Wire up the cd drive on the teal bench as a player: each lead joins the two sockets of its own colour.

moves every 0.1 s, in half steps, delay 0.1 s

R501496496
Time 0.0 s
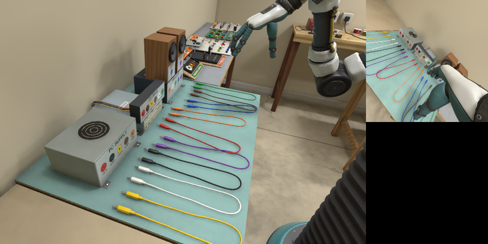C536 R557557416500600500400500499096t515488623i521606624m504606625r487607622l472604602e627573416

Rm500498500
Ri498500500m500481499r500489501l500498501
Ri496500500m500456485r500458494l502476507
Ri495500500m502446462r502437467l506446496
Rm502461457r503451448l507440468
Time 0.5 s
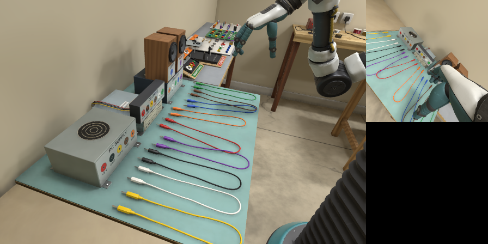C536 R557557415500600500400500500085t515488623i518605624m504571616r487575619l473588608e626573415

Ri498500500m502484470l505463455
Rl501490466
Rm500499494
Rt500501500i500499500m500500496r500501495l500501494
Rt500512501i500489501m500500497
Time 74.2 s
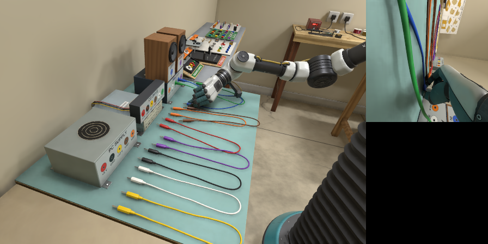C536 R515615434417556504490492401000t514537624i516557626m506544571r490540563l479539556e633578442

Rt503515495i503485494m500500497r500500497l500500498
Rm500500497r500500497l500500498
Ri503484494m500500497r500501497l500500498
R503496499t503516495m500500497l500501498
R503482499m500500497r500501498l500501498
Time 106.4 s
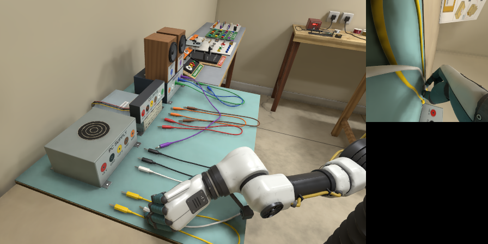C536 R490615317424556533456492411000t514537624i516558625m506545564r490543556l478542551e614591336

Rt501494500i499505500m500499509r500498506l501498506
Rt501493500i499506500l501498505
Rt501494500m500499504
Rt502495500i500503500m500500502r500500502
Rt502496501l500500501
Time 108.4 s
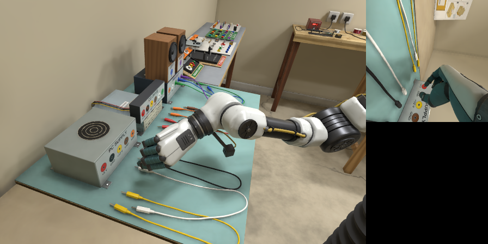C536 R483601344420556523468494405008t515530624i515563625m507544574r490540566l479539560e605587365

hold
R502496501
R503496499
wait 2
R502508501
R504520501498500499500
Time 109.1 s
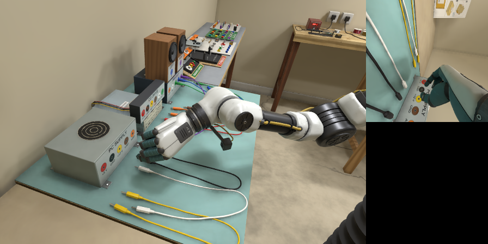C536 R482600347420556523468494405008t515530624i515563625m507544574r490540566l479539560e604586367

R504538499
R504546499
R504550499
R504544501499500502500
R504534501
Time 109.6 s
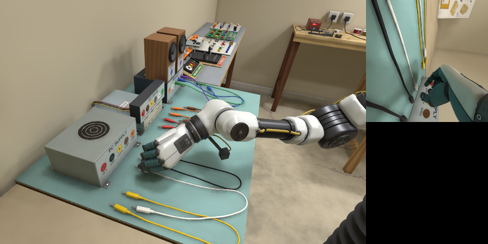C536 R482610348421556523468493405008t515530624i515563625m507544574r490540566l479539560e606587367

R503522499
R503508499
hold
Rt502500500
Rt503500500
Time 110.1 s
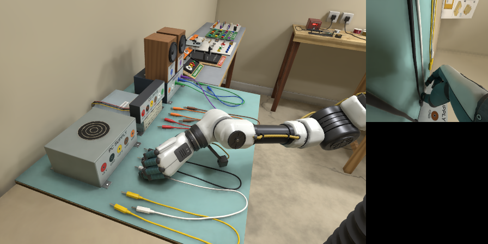C536 R482616348420556523468493406008t513530624i515563625m507544574r490540566l479539560e606588366

Rt502505500i500497500
hold
Rt502505500i500496500
Rt502505500i500496500
Rt502505500i500496500
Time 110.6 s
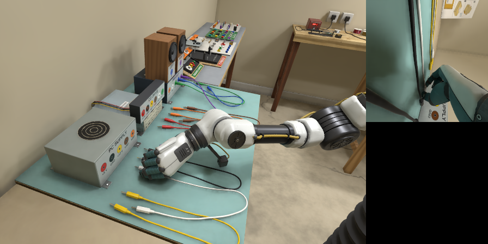C536 R482616348420556523468493406003t513534624i516560625m507544574r490540566l479539560e606588366

Rt502504500
Rt503506498i501495498l500500499
Rt503512496i502489496m500500497r500500497l501500498
Rt504516494i503485494l501501497
Rm500500497r500500497
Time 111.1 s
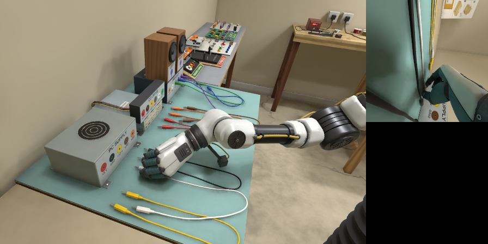C536 R482616348420556523468493406000t513537624i516558625m507544572r491540564l479539558e606588366

Ri503484494m500500497r500500497l501500497
R503500499i502485494m500500497l500500498
Rt502515495m500500497r500500497l500500498
Rm500500497r499500497l500500498
R503496499
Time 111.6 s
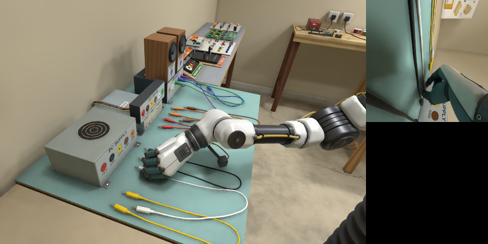C536 R482616348420556523468492406000t513537624i516558625m507544568r491540560l479540554e606588366

R503484499m500500497r500501498l500501498
R505472497
R512466489t503510497i502490497m500500497r500501498
R527474477t502506498i501494498m500501498r499501499l500501499
R544482458m500501499r499502499
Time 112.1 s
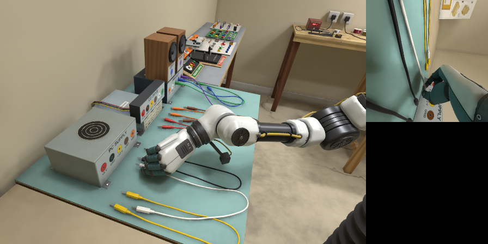C536 R483612347420556523468493406000t513537624i516558625m507544564r490541557l479540552e607588366

R557492443i501493498m500500501
R569496432r500501500
R571498431
R563500439
R547504453t502509497i501491497
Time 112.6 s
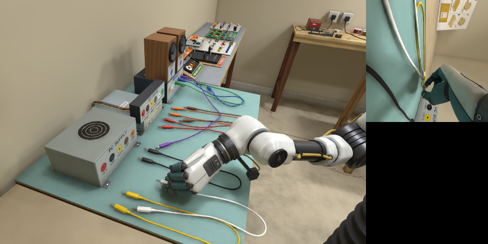C536 R500610332420556523468493406000t513536624i516558625m507544564r490543556l478541551e620595357

R529512470t502507498i501493498
R509518486l500500501
R487518500r500500501
R477514507t501507498
R483506507
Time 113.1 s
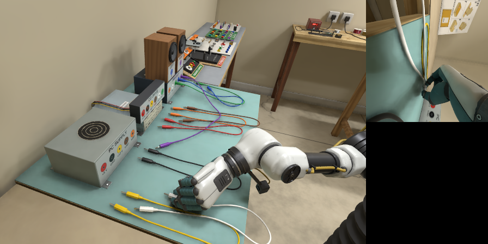C536 R503615327420556523468493406000t514536624i516558625m507544564r490542557l478541552e625597351

hold
R501498498
hold
hold
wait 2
Rt501505499i500495498
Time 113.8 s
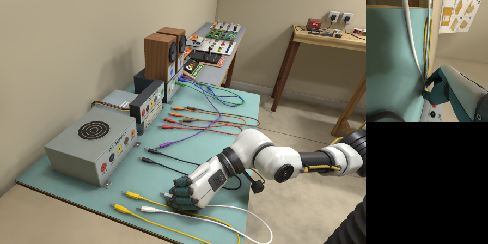C536 R501615328420556523468493406000t513536624i516558625m507544564r490542557l478541552e623596352

Rt500502500i500498500
Rt500499500i500501500
Rt500497500i500503500
Rt501496500i500504500
hold
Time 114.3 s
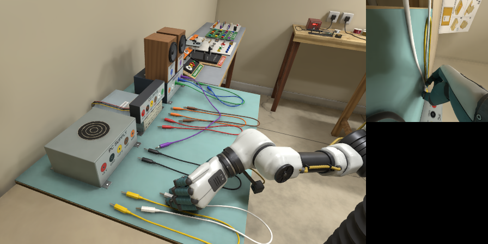C536 R501616328420556523468493406004t513534624i516560625m507545564r490542557l478541552e623596352

Ri500503500
Rt501498500i500502500
hold
Rt501498500
hold
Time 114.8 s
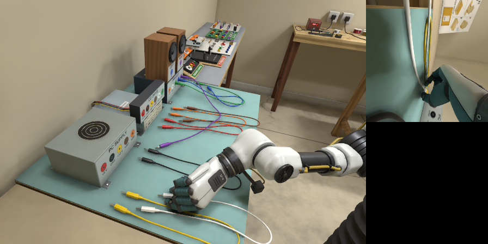C536 R501616328420556523468493406008t513531624i516563626m507545564r490542557l478541552e623596352

hold
R503494499
R502484501
R501470503
R499456515t501500500m500498503r500500503l501498503
R499452529500498500500i499500500m500498505r500500504l500499503
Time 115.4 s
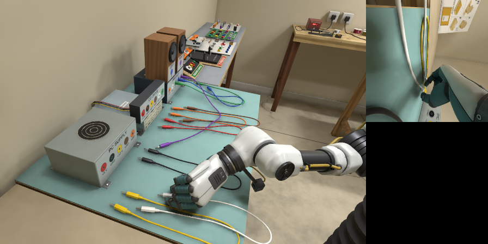C536 R501613328420556523468493406009t514530624i516564626m507545564r490542557l478541552e623596352

R496462556500496500500m499500507r500498505l501498503
R492478580500492500500m499501505r500499503l501498503
R492484594500490500500m500501504r500500502l501499503
R490484600500488500500r500500502
R491484602500486500500m500500502r500500502
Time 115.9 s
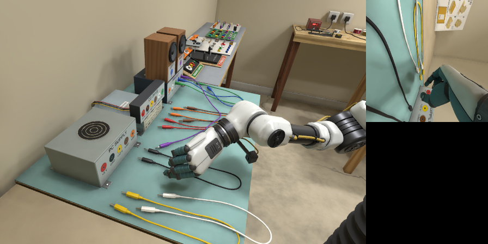C536 R499606344419556519473493404008t514530624i515564626m506543572r490541563l479538557e619592372

R489484602500484500500l500500501
R491484602500486500500r500499501l500500501
R489484602500486500500m500500501r500499501
R490484600500490500500
R491482598500494500500
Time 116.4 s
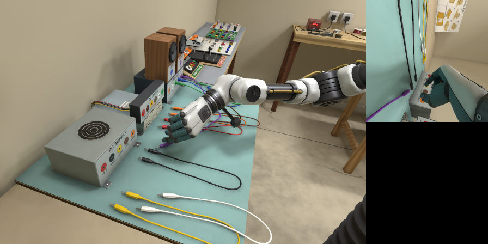C536 R495603371418556508485493401008t514530624i515564626m506543574r490540566l479539559e616573403

R492484588
R492486573498498499500
R494488555
R498490539
R500494519
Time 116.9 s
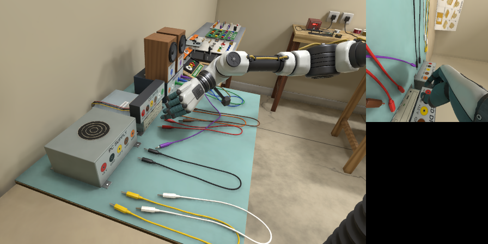C536 R492600392417556505489493401008t514530624i515564626m506543574r490540566l479539559e612559414

R503496505
R503498499
hold
hold
hold
R505508497502496501500
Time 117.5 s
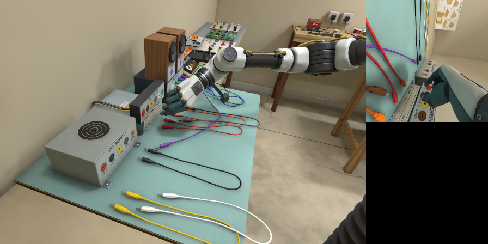C536 R492599395418556505489492401008t514530624i515564626m506543574r490540566l479539559e611557415

R506520500502492501500
R508534501500486500500
R508542501499484502500
R509550499499488502500
R506548500500494500500
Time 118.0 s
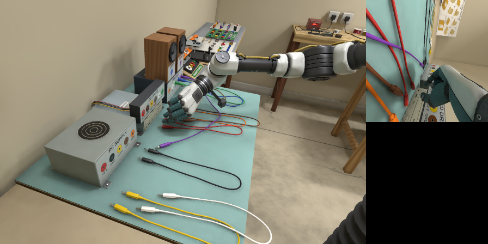C536 R493608396417555497498493400008t514530624i515564626m506543574r490540566l479539559e609560411

R505538497
R505524497
R505510497502500501500
hold
R503500499t502500501
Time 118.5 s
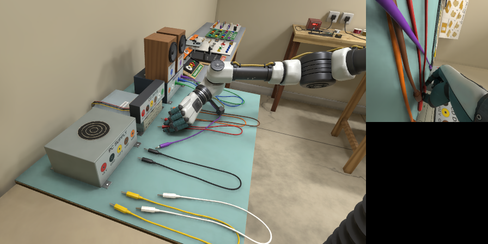C536 R494616395417555496500493400008t513530624i515564626m506543574r490540566l479539559e607564407

Rt503500501
Rt504500501
Rt504506500i501494500
Rt503506500
Rt503507500i501494500
Rt502506500i501493500
Rt502503499i501493499
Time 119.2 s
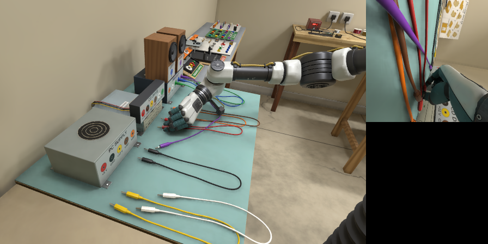C536 R494616396417555496500493400002t513535625i516560626m506543574r490540566l479539559e607564407

Rt502507497i501493497m500500499
Rt503513496i502487495m500500497r500500497l500501498
Rt503518494i503483493l501500497
Rm500500497r500500497l501501497
Ri503482493m500500497r500500497l501501498
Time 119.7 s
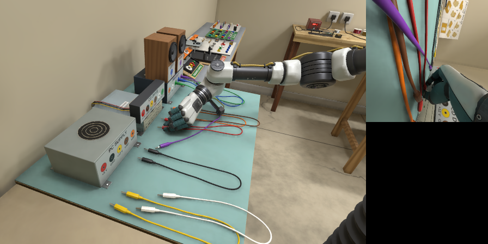C536 R494616395417555496500493400000t513537624i516558626m506543572r490540564l479539557e606564407

Rm500500497r500500497l501501498
Rm500500497r500500497l500500498
R502500501
Rm500500497r500501497l500500498
R502498501
R503484499m500500497l500501498
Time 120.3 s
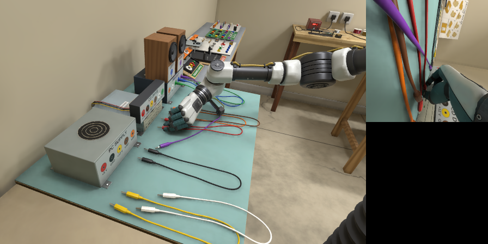C536 R494616395417555496500493400000t513537624i516558626m507544566r490541558l479540553e606564406

R502468494m500500497r499501498
R501452479t503514495i503485494m500501498l500501499
R501450458t502509497i502489496m500501498r500501499l500501499
R503462427500506500500t502507498i501491497m500501500r500501500
R502478404500510500500t502508498
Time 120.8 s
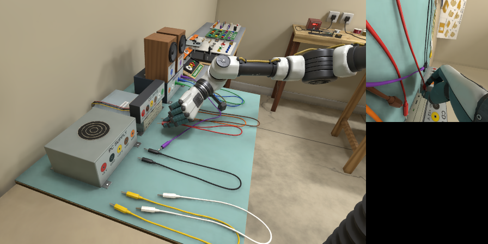C536 R494608390417556497500493400000t513536624i516557626m507545563r490542556l478542551e609562410

R501486391500514500500t502510497l500500501
R500486392500516500500t501509497r500500501
R500486392500518500500
R499484394499520502500l501500500
R500484392501520503500i501492498m500499501
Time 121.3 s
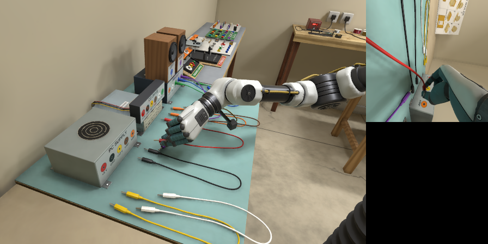C536 R494605363418556507486493401000t514536624i516557626m507545563r490542557l478542552e614577398

R499484388502520501500t502510497i502491497
R494486391502518501500t501509498i501491497
R482488401502516501500
R459496427500512500500
R434500459500508500500
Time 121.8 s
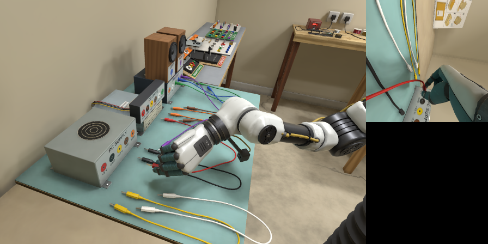C536 R491602336420556521471493405000t513536625i516557626m507544564r490542557l478542552e613591364

R417504489t502510497
R413506507t502512496i502490496m500501499r500501499
R426504513t502513496i502488496
R447502514t502514495i502486495
R472500510t502516495i502485495
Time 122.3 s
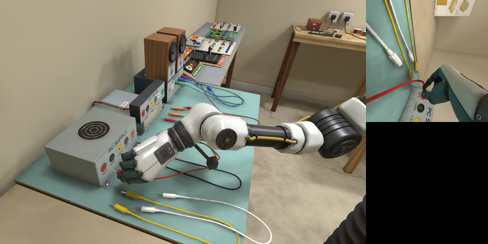C536 R471604334420556522468493405000t513536625i516557626m507545563r490543557l478542552e596582353

R490498505t502514495i502486495m500500499l500500499
Rt502509497i502491497
R503496499500502500500t502508497m499500500
Rm500500501l500500501
Ri501492498r500499501
